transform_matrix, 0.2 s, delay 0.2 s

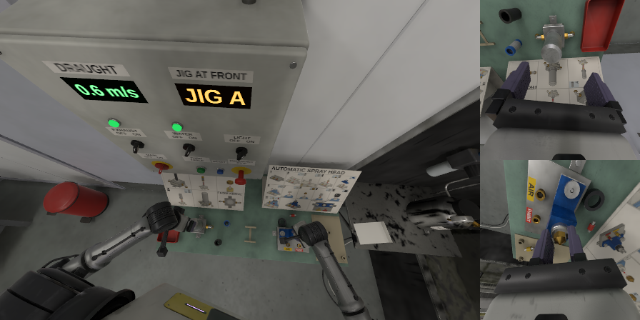R 319 -236 105, -1 0 -100, 71 70 0, 27. L 196 264 245, 0 0 -100, 0 100 0, 94. Base. Camera 219 20 938, 41 14 -90, 32 -95 0
right matrix: -0.699 0.715 -0.006 0.319 0.715 0.699 0.001 -0.236 0.004 -0.004 -1.000 0.105; gripper: 0.027
left matrix: -1.000 -0.002 0.001 0.196 -0.002 1.000 -0.003 0.264 -0.001 -0.003 -1.000 0.245; gripper: 0.094
base: 0.000 0.000 0.000

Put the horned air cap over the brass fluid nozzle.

right matrix: -0.698 0.716 -0.006 0.320 0.716 0.698 0.000 -0.237 0.004 -0.005 -1.000 0.125
